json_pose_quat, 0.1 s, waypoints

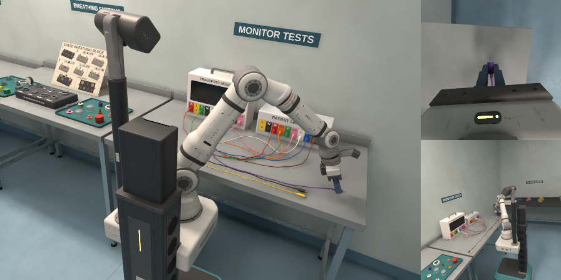R 339 -534 868, 5 -41 -91, -99 -13 0, 13. Base. Camera -748 -417 1557, 82 32 -47, 40 -91 7
{"arm": {"position": [0.339, -0.534, 0.868], "rotation": [0.142, 0.733, -0.646, 0.158], "gripper": 0.013}, "base": [0.000, 0.000, 0.000]}

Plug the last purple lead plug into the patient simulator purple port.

{"arm": {"position": [0.370, -0.523, 0.891], "rotation": [0.128, 0.785, -0.582, 0.169], "gripper": 0.000}}
